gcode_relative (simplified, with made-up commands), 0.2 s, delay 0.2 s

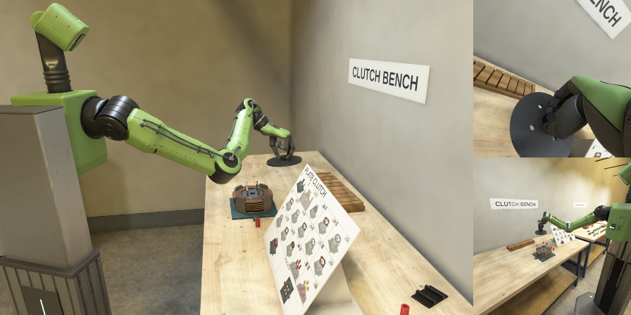R 475 -569 236, -2 -15 -99, 7 -99 15, 15, tips 15 30 124, 24 60 126, 7 61 126, -10 43 56. Base. Camera -738 -783 646, 90 30 -32, 30 -95 -5

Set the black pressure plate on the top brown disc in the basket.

G91 G1 X2.8 Y37.2 Z-24.1 A2.0 B-1.0 C4.1 S0.3
